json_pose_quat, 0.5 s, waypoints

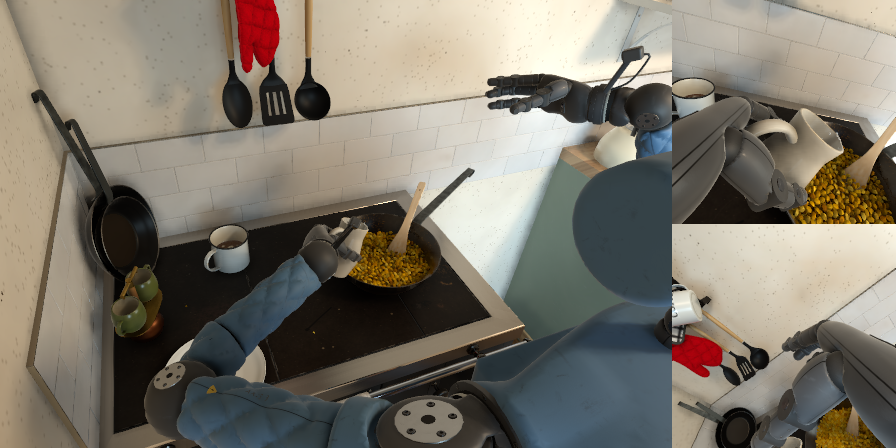R 514 -152 492, 30 93 -20, 94 -33 -9, 96, tips 17 -13 122, 29 106 124, 6 107 125, -18 107 121. L 583 115 153, 22 -71 -67, -94 -34 5, 64, tips 16 -8 123, 27 -85 125, 6 -90 124, -16 -86 121. Camera -94 414 803, 73 -30 -62, -36 -93 3
{"right": {"position": [0.514, -0.152, 0.492], "rotation": [0.395, -0.647, -0.424, -0.494], "gripper": 0.096, "thumb": [0.017, -0.013, 0.122], "index": [0.029, 0.106, 0.124], "middle": [0.006, 0.107, 0.125], "ring": [-0.018, 0.107, 0.121]}, "left": {"position": [0.583, 0.115, 0.153], "rotation": [0.252, 0.753, -0.516, 0.322], "gripper": 0.064, "thumb": [0.016, -0.008, 0.123], "index": [0.027, -0.085, 0.125], "middle": [0.006, -0.090, 0.124], "ring": [-0.016, -0.086, 0.121]}}

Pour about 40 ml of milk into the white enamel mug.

{"right": {"position": [0.513, -0.152, 0.492]}, "left": {"position": [0.583, 0.115, 0.145], "rotation": [0.175, 0.795, -0.544, 0.203], "gripper": 0.049, "thumb": [0.022, -0.049, 0.114], "index": [0.025, -0.063, 0.122], "middle": [0.006, -0.075, 0.122], "ring": [-0.016, -0.081, 0.120]}}
